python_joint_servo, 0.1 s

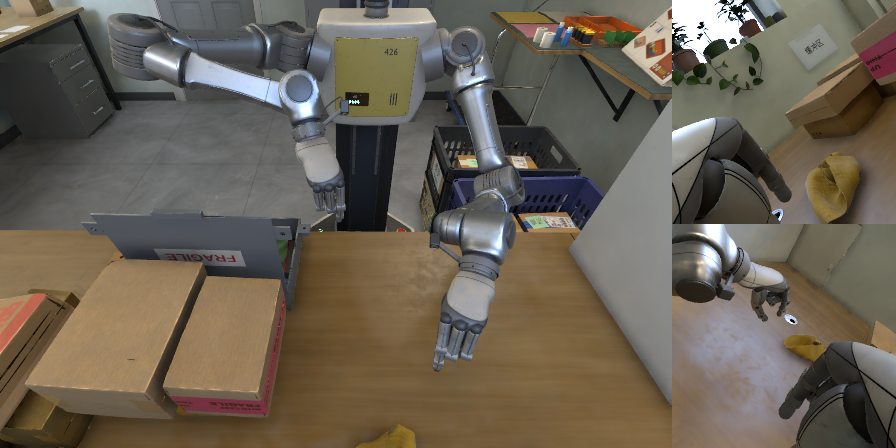R joints 91 67 -89 138 53 -61 88, 554 -97 209, -2 9 -100, 95 31 0, 24, tips 14 23 134, 17 79 136, 7 47 80, -11 44 71. L joints 44 22 -29 87 20 -48 22, 828 90 121, 45 -20 -87, -79 35 -50, 12, tips 15 -31 134, 16 -71 136, 7 -47 80, -11 -43 72. Torso joints 623. Base. Camera 1099 -71 682, -72 -3 -69, -3 100 -1
right.servo_j([1.587, 1.162, -1.558, 2.406, 0.925, -1.060, 1.533])
right.gripper.move(0.024)
right.move_thumb(0.014, 0.023, 0.134)
right.move_index(0.017, 0.079, 0.136)
right.move_middle(0.007, 0.047, 0.080)
right.move_ring(-0.011, 0.044, 0.071)
left.servo_j([0.761, 0.376, -0.507, 1.516, 0.351, -0.835, 0.388])
left.gripper.move(0.012)
left.move_thumb(0.015, -0.031, 0.134)
left.move_index(0.016, -0.071, 0.136)
left.move_middle(0.007, -0.047, 0.080)
left.move_ring(-0.011, -0.043, 0.072)
torso.move(0.623)
base.move(0.000, 0.000, 0.000)

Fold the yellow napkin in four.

right.servo_j([1.603, 1.170, -1.549, 2.407, 0.953, -1.062, 1.523])
left.servo_j([0.769, 0.381, -0.503, 1.528, 0.359, -0.852, 0.388])
left.move_index(0.016, -0.071, 0.135)
left.move_middle(0.006, -0.047, 0.080)
torso.move(0.599)
